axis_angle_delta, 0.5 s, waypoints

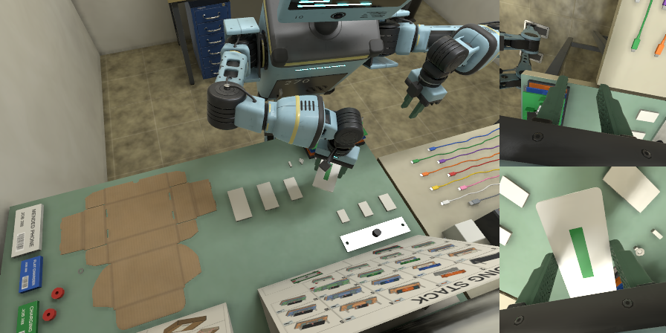R 483 -34 102, 1 0 -100, -52 -86 -1, 63. L 338 262 172, 0 0 -100, 99 14 0, 36. Base. Camera 901 -342 867, -52 7 -85, 14 99 0

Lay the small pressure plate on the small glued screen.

right position: -12.0 5.8 3.7; rotation: 0.01 0.02 -1.00 36.7; gripper: 5.7
base: 0.0 0.0 0.0
